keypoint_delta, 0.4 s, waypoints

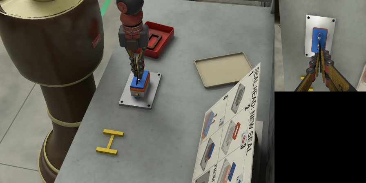R -73 969 1033, 1 100 -4, 99 -1 -11, 4. Camera 1945, -6 72 69, 100 8 0

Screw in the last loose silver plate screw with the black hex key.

R527499500515500488496500520
